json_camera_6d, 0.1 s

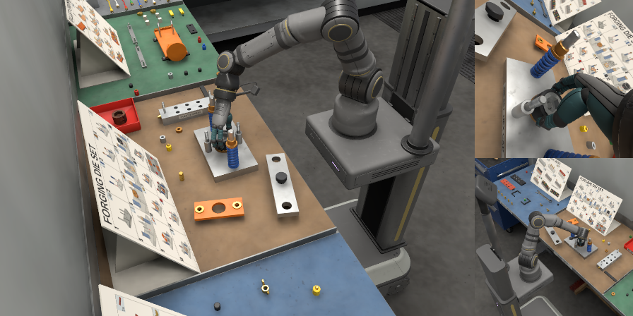R -40 -55 1183, 5 73 68, -42 64 -64, 50, tips 12 5 104, 20 67 105, 6 69 105. Base. Camera 825, -5 -73 -69
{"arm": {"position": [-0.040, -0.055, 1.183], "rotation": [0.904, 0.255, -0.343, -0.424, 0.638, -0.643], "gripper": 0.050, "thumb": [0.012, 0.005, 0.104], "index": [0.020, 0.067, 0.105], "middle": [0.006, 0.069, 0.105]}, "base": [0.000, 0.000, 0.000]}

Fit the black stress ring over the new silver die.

{"arm": {"position": [-0.040, -0.055, 1.183], "rotation": [0.904, 0.255, -0.343, -0.424, 0.639, -0.642], "gripper": 0.036, "thumb": [0.014, 0.025, 0.102], "index": [0.019, 0.057, 0.104], "middle": [0.005, 0.058, 0.103]}, "base": [0.000, 0.000, 0.000]}
